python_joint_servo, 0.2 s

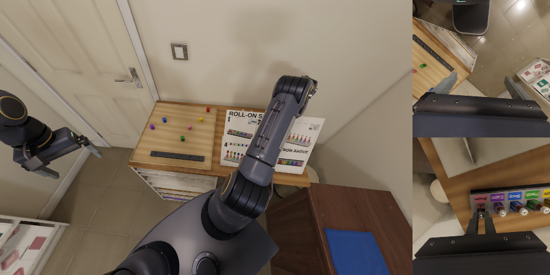R joints 58 45 -27 52 15 66 -25, 246 -755 91, 0 0 -100, 81 59 0, 13. L joints -16 13 4 95 -20 80 25, 413 167 324, 0 0 -100, 0 100 0, 110. Torso joints 586. Base. Head -35 55. Camera 30 -41 739, 47 -33 -82, -58 -82 0
right.servo_j([1.015, 0.792, -0.474, 0.911, 0.266, 1.155, -0.428])
right.gripper.move(0.013)
left.servo_j([-0.274, 0.227, 0.069, 1.660, -0.350, 1.390, 0.429])
left.gripper.move(0.110)
torso.move(0.586)
base.move(0.000, 0.000, 0.000)
head.move(-0.615, 0.961)

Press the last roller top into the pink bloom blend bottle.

right.servo_j([1.011, 0.785, -0.475, 0.919, 0.262, 1.159, -0.426])
right.gripper.move(0.000)
left.servo_j([-0.274, 0.227, 0.069, 1.658, -0.350, 1.392, 0.429])
